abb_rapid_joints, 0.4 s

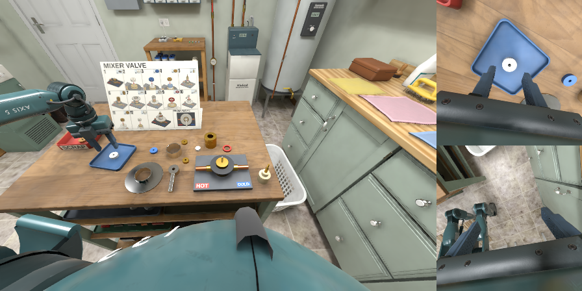R joints 28 103 -7 114 -70 104 -157, 311 -438 256, 0 0 -100, 0 -100 0, 110. L joints 105 78 -115 89 -87 80 35, 422 497 64, -1 0 -100, 42 -91 0, 49. Torso joints 340. Base. Head 10 46. Camera 109 14 469, 69 12 -72, 17 -99 0
T_ROB_R: MoveAbsJ [27.7,102.8,-6.9,113.9,-70.4,104.3,-157.5], vmax, fine, tool0;
T_ROB_R: g_MoveTo 110.0;
T_ROB_L: MoveAbsJ [104.7,78.4,-115.2,89.4,-86.9,79.6,34.8], vmax, fine, tool0;
T_ROB_L: g_MoveTo 48.6;
Set_torso [339.9];
Set_base [0.0,0.0,0.0];
Set_head [9.7,45.7];

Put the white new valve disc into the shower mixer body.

T_ROB_R: MoveAbsJ [27.5,102.8,-6.7,113.9,-70.4,104.3,-157.4], vmax, fine, tool0;
T_ROB_L: MoveAbsJ [103.3,78.0,-115.5,89.0,-86.9,78.0,34.7], vmax, fine, tool0;
Set_base [-0.2,0.1,0.0];
